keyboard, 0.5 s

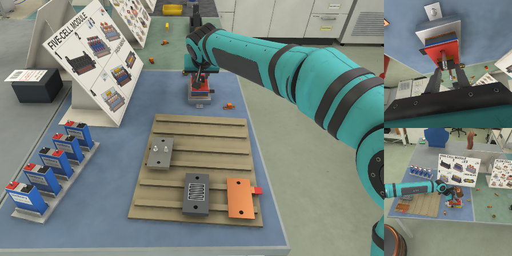R 39 462 827, -1 78 63, -100 0 -2, 33. Base. Camera 541, 1 65 76, 100 -2 0

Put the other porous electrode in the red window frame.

> f3 x3
